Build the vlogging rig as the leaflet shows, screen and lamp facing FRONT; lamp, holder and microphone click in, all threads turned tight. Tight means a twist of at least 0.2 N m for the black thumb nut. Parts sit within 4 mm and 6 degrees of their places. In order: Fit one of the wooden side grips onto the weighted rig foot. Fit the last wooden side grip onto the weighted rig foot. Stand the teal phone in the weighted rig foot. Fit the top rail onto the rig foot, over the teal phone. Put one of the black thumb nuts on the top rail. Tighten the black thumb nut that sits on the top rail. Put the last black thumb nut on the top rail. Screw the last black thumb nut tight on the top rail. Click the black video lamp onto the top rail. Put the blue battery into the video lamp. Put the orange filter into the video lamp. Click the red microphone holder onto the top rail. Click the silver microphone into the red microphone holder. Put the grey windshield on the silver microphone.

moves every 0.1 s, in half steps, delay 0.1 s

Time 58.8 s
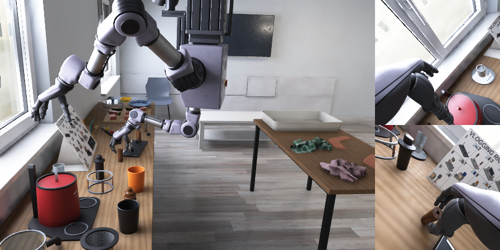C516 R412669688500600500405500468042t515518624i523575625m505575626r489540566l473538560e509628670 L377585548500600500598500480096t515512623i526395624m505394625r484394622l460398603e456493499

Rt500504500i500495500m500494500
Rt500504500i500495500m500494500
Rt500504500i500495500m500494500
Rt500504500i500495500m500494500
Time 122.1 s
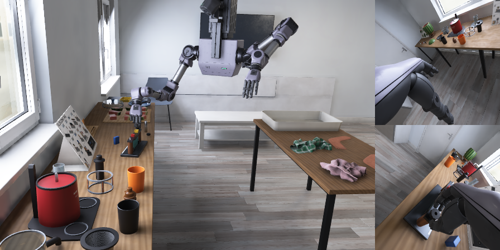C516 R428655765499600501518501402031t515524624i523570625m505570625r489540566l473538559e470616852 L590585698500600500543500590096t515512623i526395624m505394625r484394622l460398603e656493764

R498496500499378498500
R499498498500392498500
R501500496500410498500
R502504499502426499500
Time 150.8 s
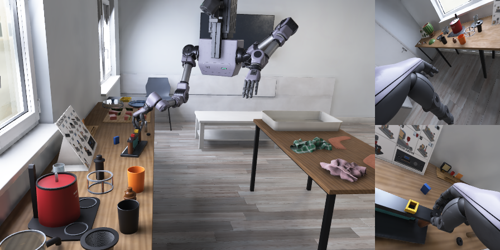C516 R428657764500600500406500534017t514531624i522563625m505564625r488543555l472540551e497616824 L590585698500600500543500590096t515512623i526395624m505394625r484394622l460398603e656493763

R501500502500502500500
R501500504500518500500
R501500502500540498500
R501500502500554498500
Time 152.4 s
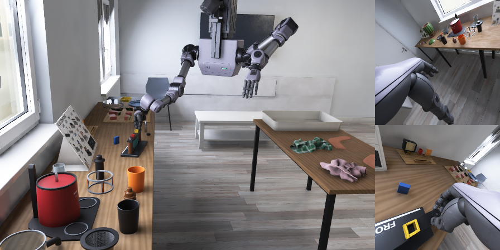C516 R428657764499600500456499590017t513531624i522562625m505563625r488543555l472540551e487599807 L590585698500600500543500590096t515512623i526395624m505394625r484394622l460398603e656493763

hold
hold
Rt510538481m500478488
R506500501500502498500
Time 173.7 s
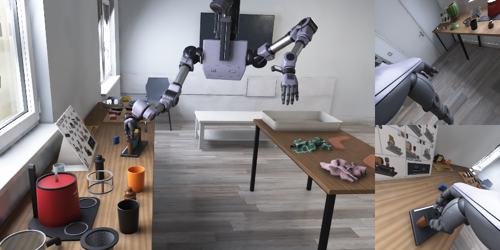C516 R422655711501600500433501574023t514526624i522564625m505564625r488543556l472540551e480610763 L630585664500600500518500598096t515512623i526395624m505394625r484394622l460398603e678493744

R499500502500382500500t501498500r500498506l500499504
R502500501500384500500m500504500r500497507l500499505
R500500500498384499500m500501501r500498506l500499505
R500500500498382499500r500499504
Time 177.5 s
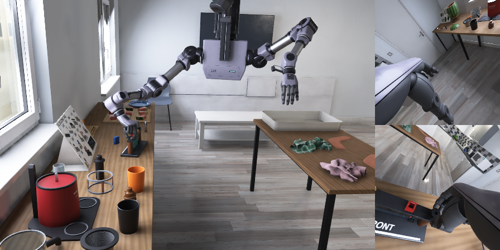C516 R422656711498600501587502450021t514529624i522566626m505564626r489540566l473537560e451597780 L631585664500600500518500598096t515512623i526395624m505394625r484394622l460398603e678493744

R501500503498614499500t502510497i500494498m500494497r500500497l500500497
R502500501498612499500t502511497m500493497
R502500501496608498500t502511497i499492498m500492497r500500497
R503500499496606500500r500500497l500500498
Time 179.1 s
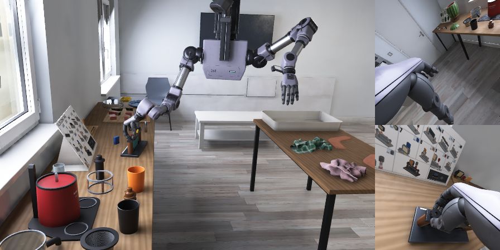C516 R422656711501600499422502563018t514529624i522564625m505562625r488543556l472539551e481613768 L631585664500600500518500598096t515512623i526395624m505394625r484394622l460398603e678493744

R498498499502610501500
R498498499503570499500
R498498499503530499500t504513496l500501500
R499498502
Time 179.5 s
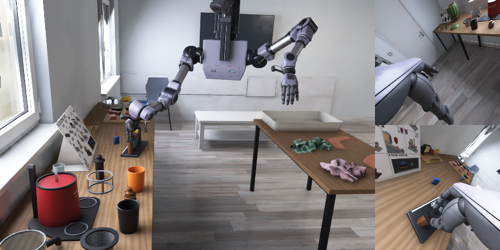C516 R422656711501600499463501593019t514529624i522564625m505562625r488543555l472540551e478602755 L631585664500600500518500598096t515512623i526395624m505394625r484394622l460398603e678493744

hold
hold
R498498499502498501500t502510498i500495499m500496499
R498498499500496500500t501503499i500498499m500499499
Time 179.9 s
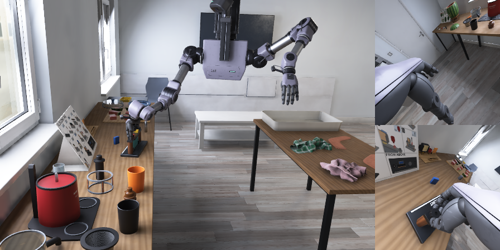C516 R423656711500600499464501593019t515529624i522564625m505562625r488543555l472540551e478602754 L631585664500600500518500598096t515512623i526395624m505394625r484394622l460398603e678493744

R497498501500492500500t500499500i500501500m500501500
R497498501500484500500
R498494499500446500500i500501500m500501500
R500494500500408500500t500500499i500502500m500501500
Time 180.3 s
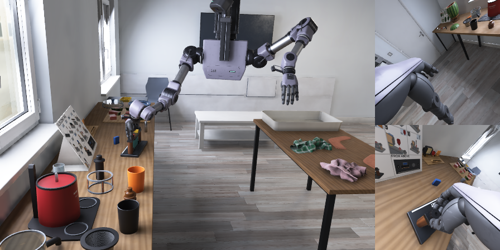C516 R422655711501600499448501585022t515527624i522565625m505564626r488543555l472540551e479606758 L630585664500600500518500598096t515512623i526395624m505394625r484394622l460398603e678493744

R502496501500388500500t500497500i500503500m500503500
R500496500500384500500t500495500i500504500m500507500r500499503l500499502
R500498500499382502500r500499505l501498505
R502502501499384502500t500498500m500503500r500499506l501497506
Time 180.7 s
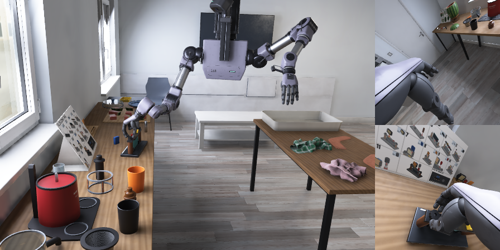C516 R422655711501600500402501520031t515523624i522569625m505570626r488542558l472539553e481618780 L630585664500600500518500598096t515512623i526395624m505394625r484394622l460398603e678493744

R500502500500382500500t500501500r500499505l500498505
R499500502500382500500t500501500r500499505l500499504
R499498502498384499500r500499504
R500500500499384497500r500499503
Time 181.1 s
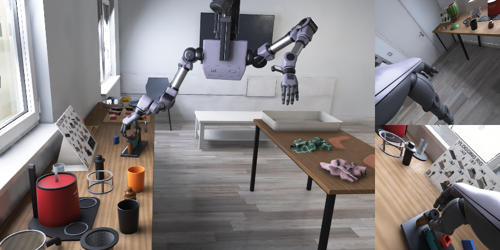C516 R422655711500600501415500447031t515524624i523570625m505570626r489541564l473537558e473619797 L630585664500600500518500598096t515512623i526395624m505394625r484394622l460398603e678493744

R498500499499384497500
R497500501499384497500
R499500502497388496500
R497498501497392496500
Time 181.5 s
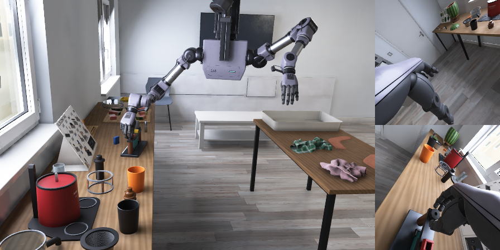C516 R423655711499600502483502401031t515524624i523570625m505570626r489540566l473537559e455608811 L630585664500600500518500598096t515512623i526395624m505394625r484394622l460398603e678493744

R496498500499396497500
R496498498499394497500
R499498497502390496500
R498498499502386496500
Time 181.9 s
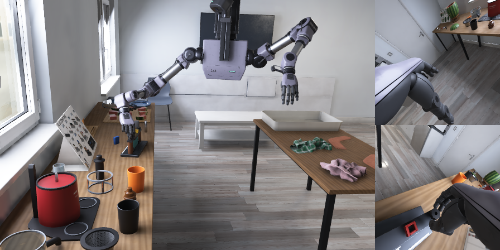C516 R422655712498600500556502417031t515524624i523570625m505570626r489540566l473537559e447600802 L630585664500600500518500598096t515512623i526395624m505394625r484394622l460398603e678493744

R499498497502396496500
R501500498502414496500
R503504499501428498500
R504504500503438499500
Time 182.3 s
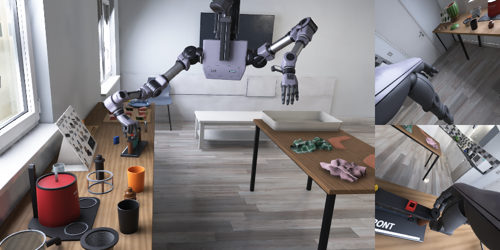C516 R421656711499600498598501479031t515524624i523570625m505570626r489540566l473537559e453592768 L630585664500600500518500598096t515512623i526395624m505394625r484394622l460398603e678493744

R507500499504464497500
hold
R501500503503498499500
R500498500
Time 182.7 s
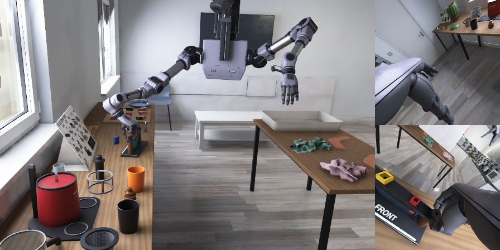C516 R422656711500600499600500495031t515524624i523570625m505570626r489540566l473537559e455586759 L630585664500600500518500598096t515512623i526395624m505394625r484394622l460398603e678493744

hold
hold
R500500500500502500500t500502500i500497500m500497500
R500500500500506500500t500504500i500495500m500495500
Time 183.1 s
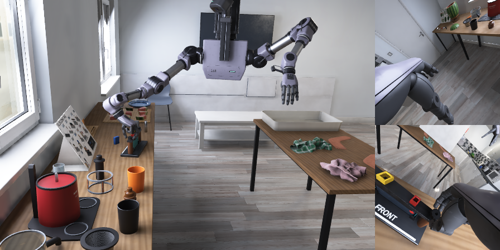C516 R422656711500600500600500495031t515524624i523570625m505570626r489540566l473537559e455586759 L630585664500600500518500598096t515512623i526395624m505394625r484394622l460398603e678493744

R500500500502508501500i500495500m500494500
R500500500500514500500t500504501i499495500m500494500
R498502499500542500500t500503501i500499500m500499500
R497502501500572500500t500504500
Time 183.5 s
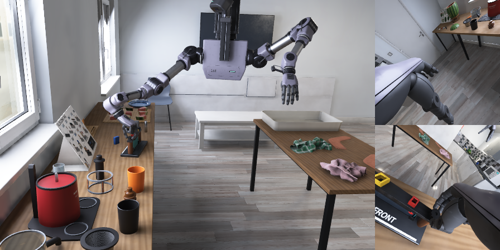C516 R422656711499600500598501480021t515528625i522566626m505564626r489540566l473537559e454591766 L631585664500600500518500598096t515512623i526395624m505394625r484394622l460398603e678493744

R498500504500592500500t500506499
R501500503497604501500t500507499
R504500502498614499500t501505499i500495499m500495498
R504500500496612498500t502508498i499492498m500492497r500500498l500501498
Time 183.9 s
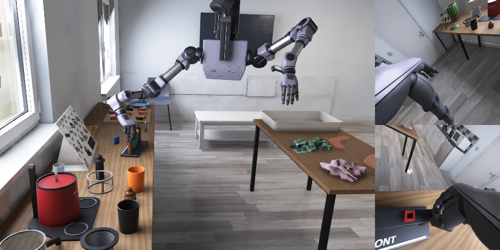C516 R422656711498600502568503427021t514531625i522567626m505566626r489540566l473537559e449599789 L630585664500600500518500598096t515512623i526395624m505394625r484394622l460398603e678493744

R504500497496610498500t503513496i499490497m500490496r500500497l500500497
R503500499497606501500m500492497
R503500499497608501500m500494498r500500497l500500498
R503498499497610501500r500500497l500500498
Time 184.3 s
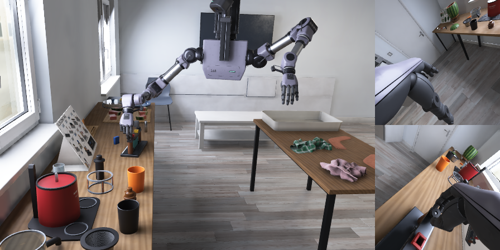C516 R422656711500600502497502400018t514531625i522565625m505564625r489540563l473537556e450603809 L630585664500600500518500598096t515512623i526395624m505394625r484394622l460398603e678493744

R501498498497618501500l500500498
R500498496499618502500r500500497l500500498
R500498496499620502500
R499498497501618503500r500501497l500501498
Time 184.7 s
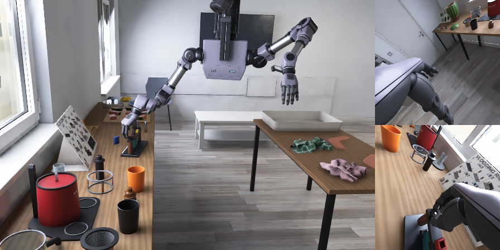C516 R422656711502600500418502443018t514531625i522565625m505563625r489540559l473538554e470618802 L631585664500600500518500598096t515512623i526395624m505394625r484394622l460398603e678493744

R499498497501620503500
R499498497501618503500
R499498497502618501500i499493499r500501499l500501499
R497498496502620501500
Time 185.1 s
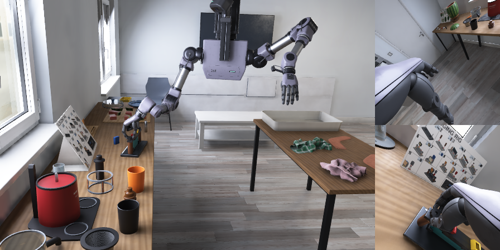C516 R423656711501600499401502514018t514530625i522565625m505563625r488541557l473538552e479620786 L631585664500600500518500598096t515512623i526395624m505394625r484394622l460398603e678493744

R496498498504620502500
R498498499504618502500r500501499l500501499
R498498499503610499500
R497496501503570499500
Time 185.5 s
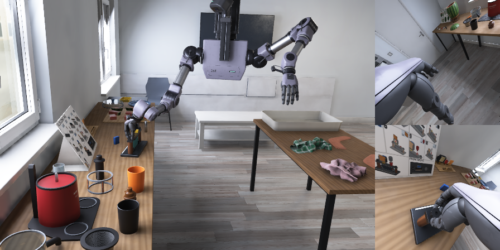C516 R423657711501600499453501588019t514530625i522564626m505563625r488542556l472540551e479605757 L631585664500600500518500598096t515512623i526395624m505394625r484394622l460398603e678493744

R497496501502528501500
R499498502502506501500
Rt504515496
hold
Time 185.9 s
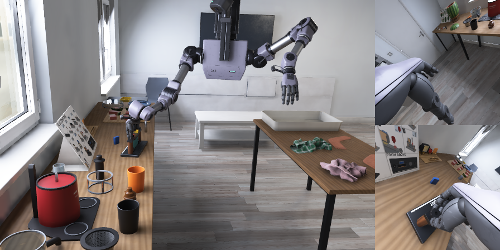C516 R423656711500600499464501593019t514530625i522564626m505563625r488543556l472540551e478602754 L631585664500600500518500598096t515512623i526395624m505394625r484394622l460398603e678493744

Rt503511497i500495498m500497498
R497498501500498500500t501504499i500498499m500499499
R497498501500496500500t499500500i500501500m500501500
R497498501500494500500t499499500
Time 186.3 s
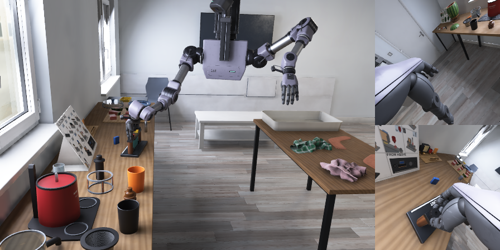C516 R423656711501600499463501593020t514529625i522565626m505563625r488543556l472540551e478602754 L631585664500600500518500598096t515512623i526395624m505394625r484394622l460398603e678493744

R498498499500484500500i500501500m500501500
R500496500500446500500t500500499i500501500m500502500
R500494500500408500500t501498499i500503500m500504500
R501496503500388500500t501495500i501505500m500506500r500499503l500499502
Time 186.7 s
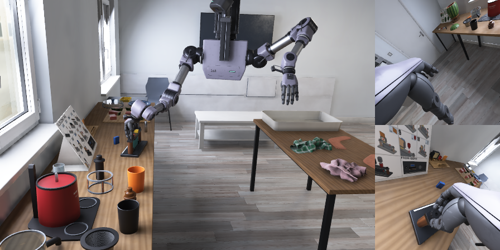C516 R422656711501600499432501573024t514527624i522566626m505566625r488543556l472540551e480610763 L630585664500600500518500598096t515512623i526395624m505394625r484394622l460398603e678493744

R500496500500384500500m500505500r500498506l501498505
R502500501499382502500t501498500i500502500m500502500r500497507l501498506
R502502501499384502500r500499506l500499505
R499500502500384500500r500500504l500500504
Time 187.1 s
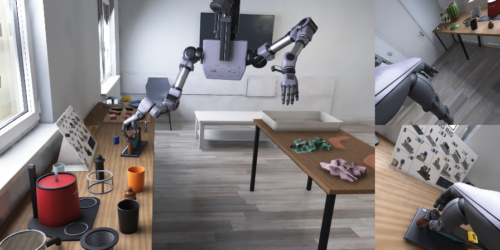C516 R422655711501600501400501499032t515523624i523570626m505570625r489540563l473538557e479620786 L631585664500600500518500598096t515512623i526395624m505394625r484394622l460398603e678493744

R499498502498380499500r500500503
R500500500498382499500
R500500500498384499500
R500500500499382497500
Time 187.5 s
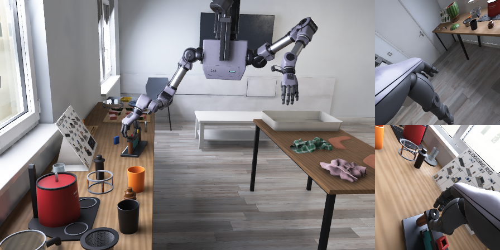C516 R423655711499600502436501423031t515524624i523570626m505570625r489540566l473538559e464615807 L631585664500600500518500598096t515512623i526395624m505394625r484394622l460398603e678493744

R500498500499386497500
R498500499499388497500
R496498500497392496500
R496496500498396495500
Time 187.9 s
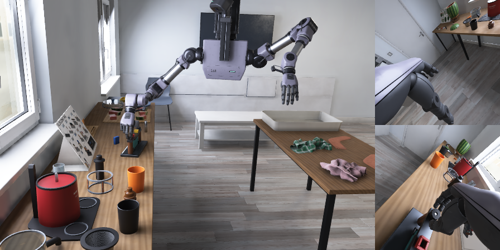C516 R423655711498600502502502400031t515524624i523570626m505570625r489540566l473538559e452605811 L630585664500600500518500598096t515512623i526395624m505394625r484394622l460398603e678493744

R498498499499392497500
R499498497499392497500
R499498497501386498500
R499498497502396496500
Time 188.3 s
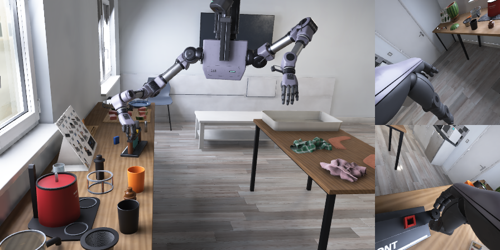C516 R422656711498600500578502437031t515524624i523570626m505570625r489540566l473538559e449599789 L630585664500600500518500598096t515512623i526395624m505394625r484394622l460398603e678493744

R504500497502412496500
R504504500504426497500
R502504501503438499500
R505500498503462499500
